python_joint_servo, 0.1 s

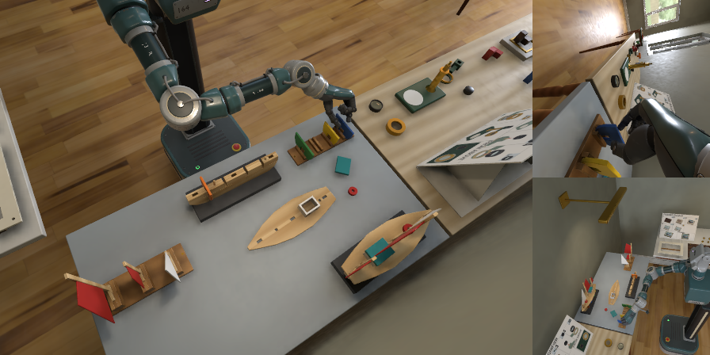R joints 63 4 -84 89 24 -48 -2, 543 261 59, 65 4 -76, 5 99 9, 11, tips 15 29 124, 15 65 125, 7 44 74, -10 40 66, -22 39 60. Torso joints 636. Base. Camera 874 -294 825, -34 29 -89, 55 83 6
arm.servo_j([1.096, 0.062, -1.473, 1.545, 0.419, -0.846, -0.031])
arm.gripper.move(0.011)
arm.move_thumb(0.015, 0.029, 0.124)
arm.move_index(0.015, 0.065, 0.125)
arm.move_middle(0.007, 0.044, 0.074)
arm.move_ring(-0.010, 0.040, 0.066)
arm.move_little(-0.022, 0.039, 0.060)
torso.move(0.636)
base.move(0.000, 0.000, 0.000)

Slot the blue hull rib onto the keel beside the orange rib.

arm.gripper.move(0.004)
arm.move_thumb(0.015, 0.033, 0.124)
arm.move_index(0.016, 0.060, 0.125)
arm.move_middle(0.007, 0.044, 0.073)
arm.move_little(-0.021, 0.039, 0.060)
